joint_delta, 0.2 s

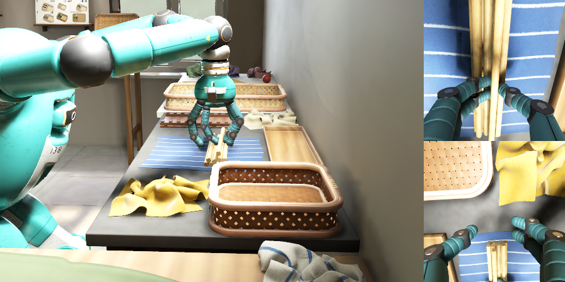R joints 121 69 -74 89 101 -96 -131, 572 -223 96, 0 0 -100, -100 1 0, 49, tips 0 -34 146, 12 33 147, -12 33 147. L joints 136 36 -97 76 -73 76 64, 580 -18 42, 9 -1 -100, 100 -3 9, 7, tips 0 13 145, 12 -12 147, -12 -12 146. Torso joints 328. Base. Camera 609 -1269 391, -4 96 -27, 100 4 0

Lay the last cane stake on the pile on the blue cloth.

R500500500500500500500501t500500500i500500500m500500500 L498500499501498497501493t500491496i500507498m500506498 B500500500
